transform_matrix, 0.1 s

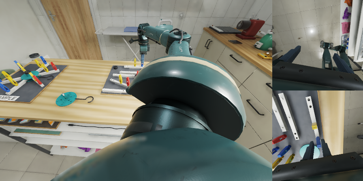R 325 -734 75, 1 -1 -100, 42 -91 1, 24. L 292 319 165, 0 0 -100, 0 -100 0, 110. Base. Head -65 45. Camera 64 -74 457, 30 -64 -70, -90 -43 0
right matrix: 0.905 0.425 0.009 0.325 0.425 -0.905 -0.006 -0.734 0.006 0.010 -1.000 0.075; gripper: 0.024
left matrix: 1.000 0.001 0.003 0.292 0.001 -1.000 -0.003 0.319 0.003 0.003 -1.000 0.165; gripper: 0.110
base: 0.000 0.000 0.000
head: -1.128 0.781

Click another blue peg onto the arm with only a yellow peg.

right matrix: 0.905 0.425 0.009 0.325 0.425 -0.905 -0.007 -0.734 0.005 0.010 -1.000 0.077
left matrix: 1.000 0.001 0.002 0.292 0.001 -1.000 -0.003 0.320 0.002 0.003 -1.000 0.165
